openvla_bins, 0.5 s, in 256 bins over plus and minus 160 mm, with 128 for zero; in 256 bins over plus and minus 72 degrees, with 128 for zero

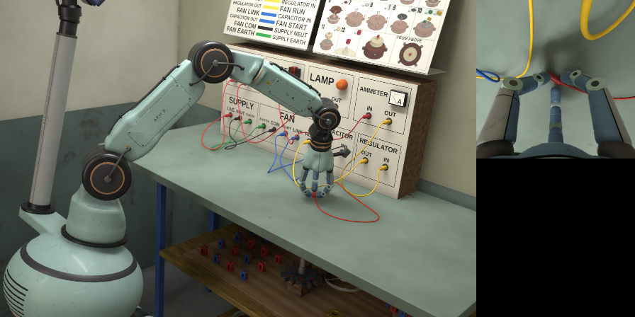R 224 96 1596, -4 86 51, -14 50 -85, 20, tips 0 -18 146, 15 9 147, -16 9 146. Base. Camera 630, 7 -94 -34

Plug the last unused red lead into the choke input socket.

128 129 132 128 128 128 36 128 128 128 128 128 128 128 128 128 128 128 128
